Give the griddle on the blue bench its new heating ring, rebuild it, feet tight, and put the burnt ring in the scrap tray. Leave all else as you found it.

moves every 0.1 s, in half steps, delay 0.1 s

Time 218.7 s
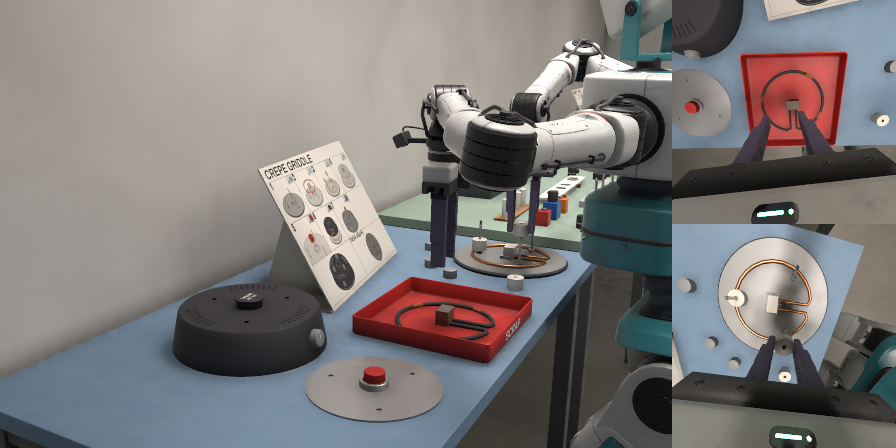C515 R601606633500600500590500456033e645516690 L546597549500600500539500592052e551538475

R500542500
R500580500
R500580500
R500554500501500502517
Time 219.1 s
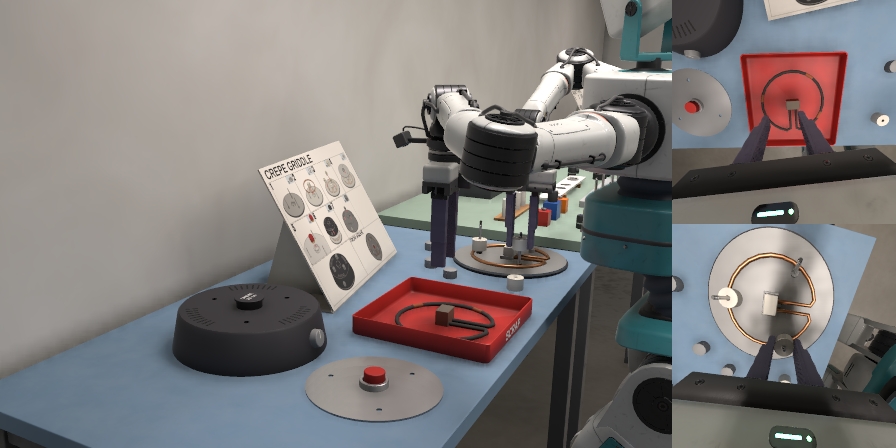C515 R601617633501600500590499456033e642521690 L546597549500600500539500592052e551538475

R500528500
R500512500
hold
hold
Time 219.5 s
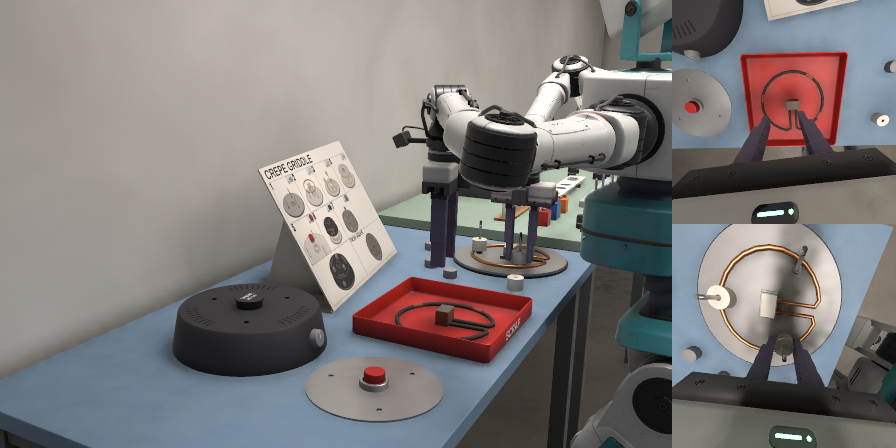C515 R601622633500600500590500456039e640525690 L546597549500600500539500592052e551538475

hold
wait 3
R500472500
R500440500e517462501
R500420500e523450499
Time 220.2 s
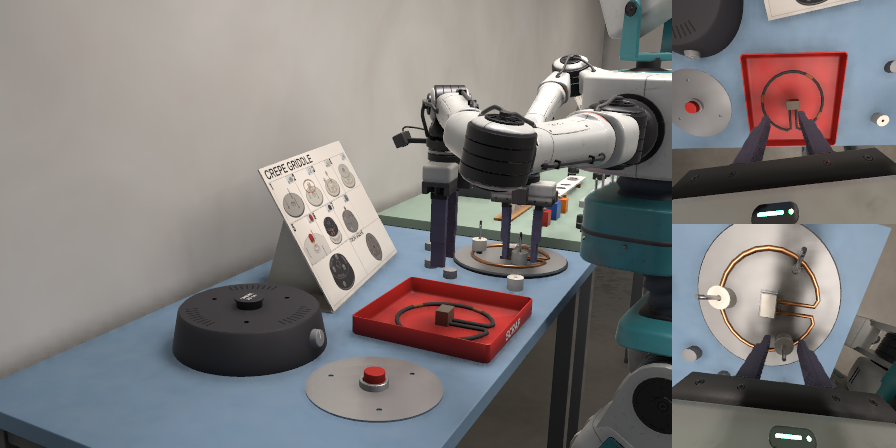C515 R601620633500600500590500456050e641524690 L546597549500600500539500592052e551538475

R498416494e520452497
R489432468e489462480
R481456437e453472461
R473480416e431482445
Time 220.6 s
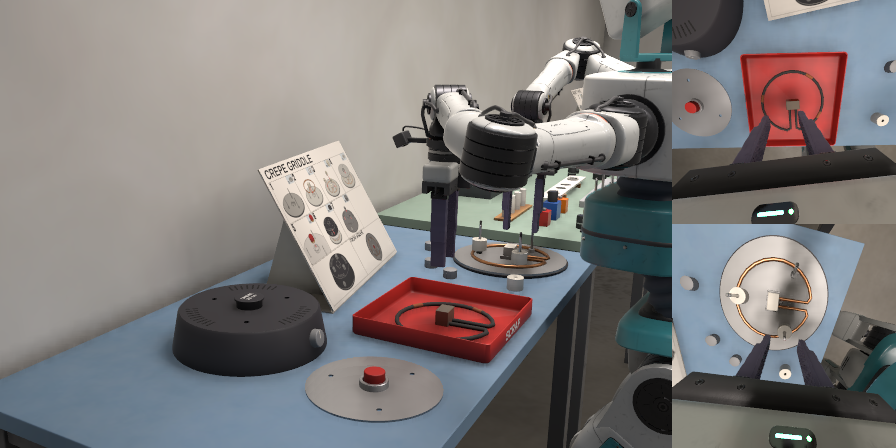C515 R600603630499600500590501456050e643514688 L546597549500600500539500592052e551538475

R472498410e426490439
R474520412
R477538419
R483560443
